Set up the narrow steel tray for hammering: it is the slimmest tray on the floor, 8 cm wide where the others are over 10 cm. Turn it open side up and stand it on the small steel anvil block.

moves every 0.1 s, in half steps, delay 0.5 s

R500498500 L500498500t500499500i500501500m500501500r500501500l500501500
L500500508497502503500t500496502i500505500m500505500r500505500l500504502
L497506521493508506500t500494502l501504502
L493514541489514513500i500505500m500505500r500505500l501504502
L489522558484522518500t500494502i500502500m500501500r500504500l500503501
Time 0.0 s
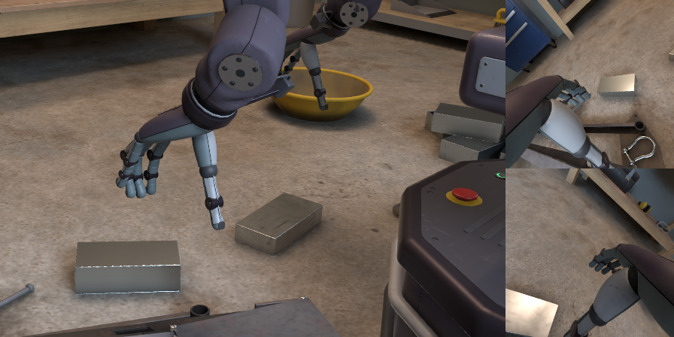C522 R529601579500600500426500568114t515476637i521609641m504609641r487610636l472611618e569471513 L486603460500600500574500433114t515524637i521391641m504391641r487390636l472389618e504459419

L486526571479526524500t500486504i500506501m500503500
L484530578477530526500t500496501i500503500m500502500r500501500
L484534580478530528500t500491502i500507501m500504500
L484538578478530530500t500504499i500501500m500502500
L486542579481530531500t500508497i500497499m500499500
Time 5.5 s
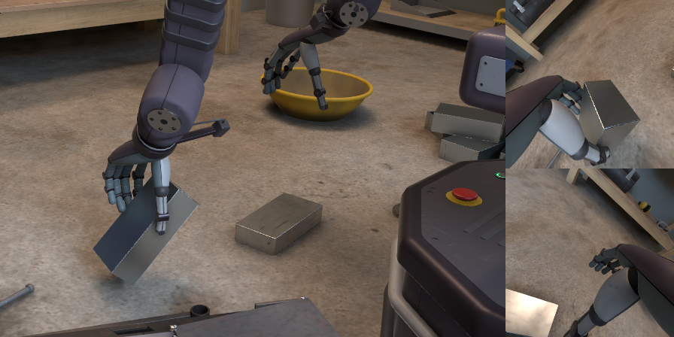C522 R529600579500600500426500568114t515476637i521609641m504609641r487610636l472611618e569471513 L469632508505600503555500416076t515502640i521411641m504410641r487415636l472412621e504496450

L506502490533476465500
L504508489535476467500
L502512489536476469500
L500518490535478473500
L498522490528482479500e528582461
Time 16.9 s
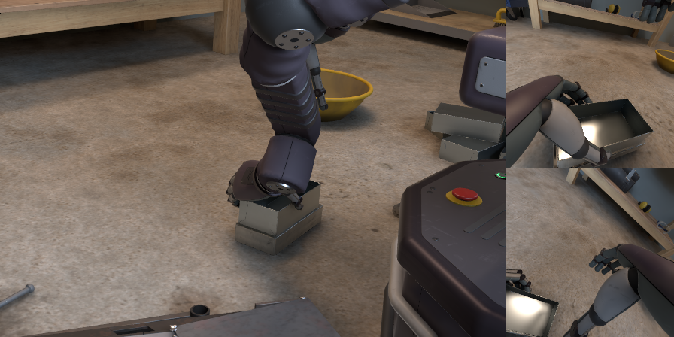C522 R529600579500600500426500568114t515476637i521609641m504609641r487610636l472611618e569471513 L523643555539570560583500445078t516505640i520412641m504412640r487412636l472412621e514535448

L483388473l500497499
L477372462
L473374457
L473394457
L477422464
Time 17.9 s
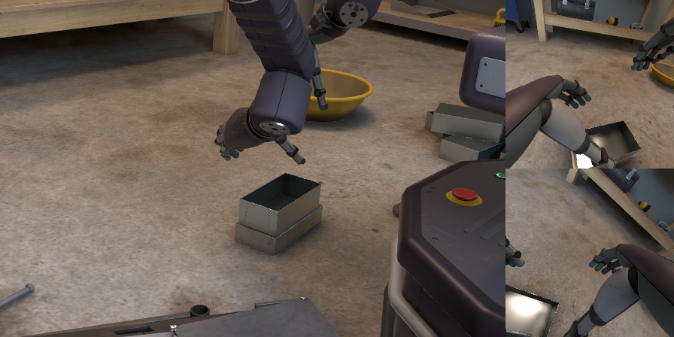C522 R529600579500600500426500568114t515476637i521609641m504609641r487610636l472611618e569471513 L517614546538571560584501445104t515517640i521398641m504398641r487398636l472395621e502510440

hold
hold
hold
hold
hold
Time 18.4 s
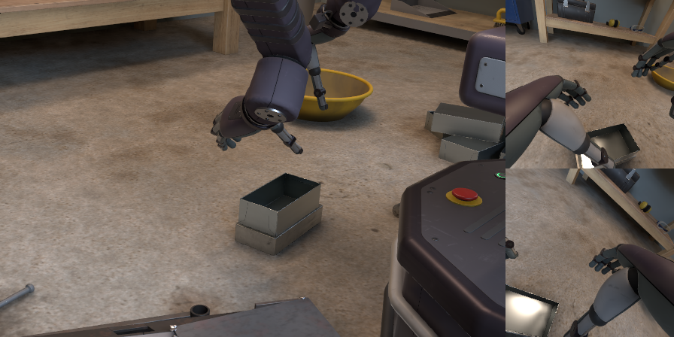C522 R529600579500600500426500568114t515476637i521609641m504609641r487610636l472611618e569471513 L516610544539570559583501445104t515517640i521398641m504398641r487398636l472395621e500505437

hold
hold
hold
hold
hold
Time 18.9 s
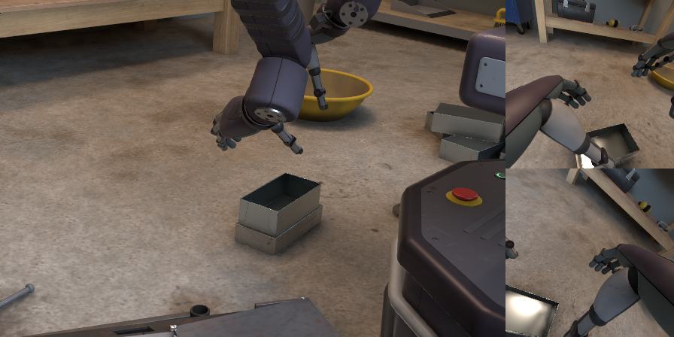C522 R529600579500600500426500567114t515476637i521609641m504609641r487610636l472611618e569471513 L516610544539570559583500445104t515517640i521398641m504398641r487398636l472395621e500505437

done
